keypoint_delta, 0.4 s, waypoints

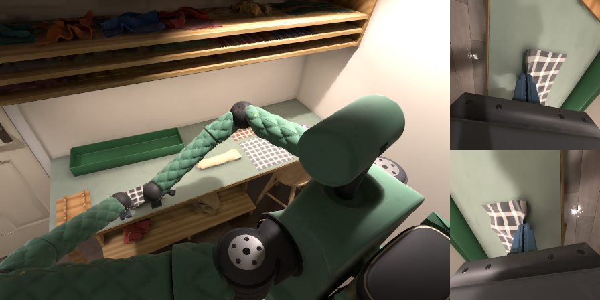R -314 1024 736, -22 87 45, 38 50 -78, 2. L -436 1026 676, -22 87 45, -39 -50 78, 2. Base. Camera 1045, 3 68 74, 100 -4 0

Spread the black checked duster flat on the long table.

R500500500494493511506508488 L500499500494493512505508488 B500500500
